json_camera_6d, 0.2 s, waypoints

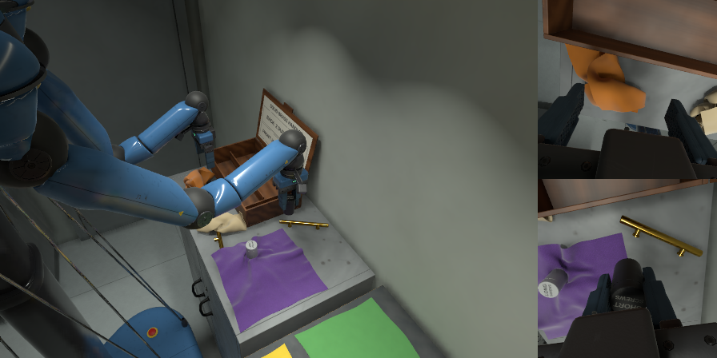R 63 74 1051, -1 77 64, 89 -29 36, 35. L -236 -80 1241, 0 76 65, 50 56 -66, 94. Base. Camera 880, 0 -76 -65
{"right": {"position": [0.063, 0.074, 1.051], "rotation": [-0.461, -0.573, 0.677, 0.887, -0.292, 0.356], "gripper": 0.035}, "left": {"position": [-0.236, -0.080, 1.241], "rotation": [0.866, -0.323, 0.381, 0.499, 0.562, -0.660], "gripper": 0.094}, "base": [0.000, 0.000, 0.000]}

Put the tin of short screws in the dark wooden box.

{"right": {"position": [0.050, 0.048, 1.081], "rotation": [-0.461, -0.577, 0.675, 0.887, -0.295, 0.354], "gripper": 0.027}, "left": {"position": [-0.236, -0.080, 1.241], "rotation": [0.866, -0.323, 0.381, 0.499, 0.562, -0.660], "gripper": 0.094}, "base": [0.000, 0.000, 0.000]}
